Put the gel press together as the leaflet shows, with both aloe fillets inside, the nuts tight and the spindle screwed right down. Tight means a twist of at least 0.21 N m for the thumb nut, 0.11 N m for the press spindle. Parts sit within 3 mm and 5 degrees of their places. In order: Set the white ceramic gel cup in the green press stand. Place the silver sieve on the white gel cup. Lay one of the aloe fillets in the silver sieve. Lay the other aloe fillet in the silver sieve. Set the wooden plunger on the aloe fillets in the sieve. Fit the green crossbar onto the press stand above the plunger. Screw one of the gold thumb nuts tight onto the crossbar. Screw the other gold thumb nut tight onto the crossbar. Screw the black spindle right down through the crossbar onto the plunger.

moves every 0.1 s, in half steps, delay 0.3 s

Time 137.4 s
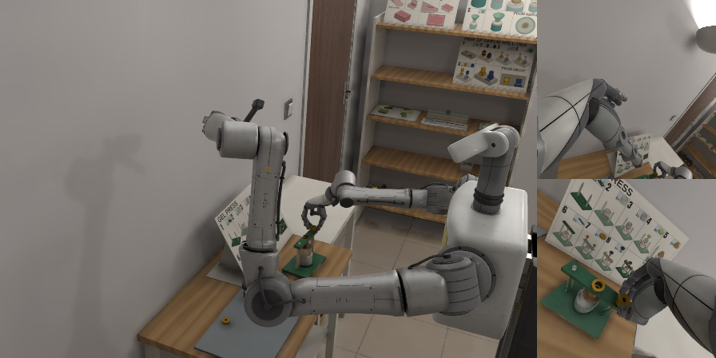C526 R552777707501600499416502555020t516532634i526569635m507568634r489544563e660726671 L486623565539545580585516450103t509510633i525388635m507387635r489387631e507688483

R499496496504616499500t499505499
R499496496502616498500t500508497i499494498e367520455
R499496494503596496500t500506499i499497499
R499490496503554496500t500501500i500499500m500500501r500499500
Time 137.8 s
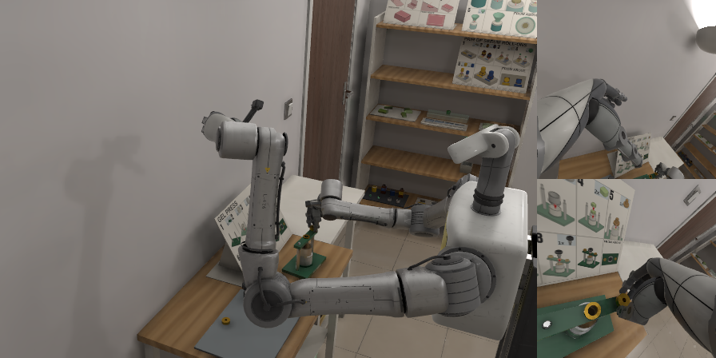C526 R552777706500600499485500599022t515531634i526569636m507568634r489546561e645742660 L485623565539545580585515450103t509510633i525388635m507387635r489387631e506688483

R499488496502500498500t500499500i500501500m500501500
R500490498500442498500t500499500
R504494499500404498500t500499500i500501500m500500499e597484540
R504496499500388500500t500498500i500502500m500500499
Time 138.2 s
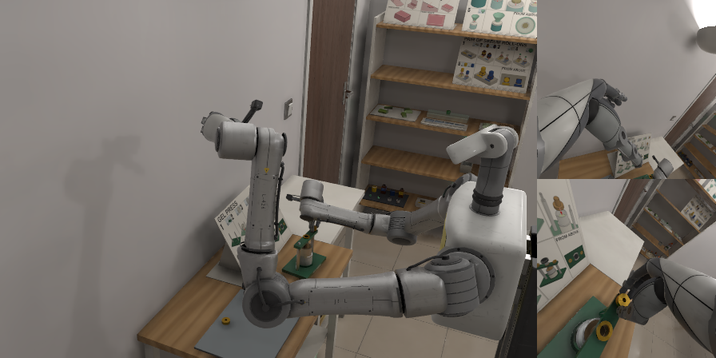C526 R552776706500600500538500593023t515531634i526570636m506570635r489546561e625745653 L485623565539545580585515450103t509510633i525388635m507387635r489387631e506688483

R502496498498384502500t499496500i500504500m500504500
R500496498498384502500i500504500
R500496498498384502500e582428552
R502496498497384504500i500502500r500499505
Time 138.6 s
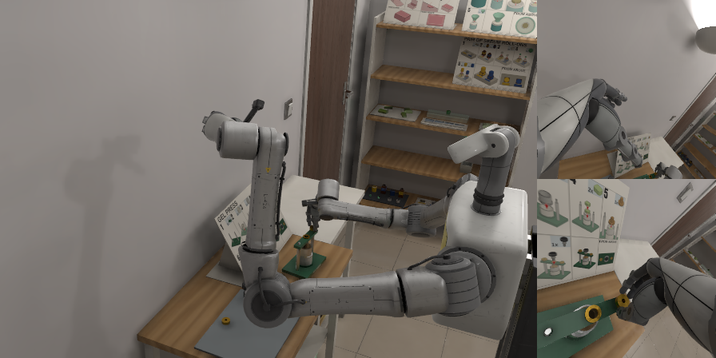C526 R552775706502600501471500596026t515529634i526572636m506571634r489546561e642742660 L486623564539545580585516450103t509510633i525388635m507387635r489387631e507687483

R502494498495386503500r500499506
R504494501495392503500m500501501r500499506
R502494502495394503500i499499500r500499506e463440531
R502494502498394502500
